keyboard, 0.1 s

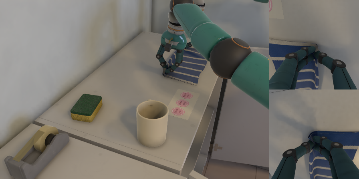R 223 458 1069, -16 99 3, 89 16 -42, 0, tips 0 -8 145, 12 5 147, -12 4 147. L 116 458 848, -13 99 7, -89 -14 43, 0, tips 0 8 145, 12 -5 147, -12 -5 147. Camera 1307, -1 55 84, 100 1 0

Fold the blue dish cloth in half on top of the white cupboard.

R> a3 f2 w2 L> a3 f2 w1
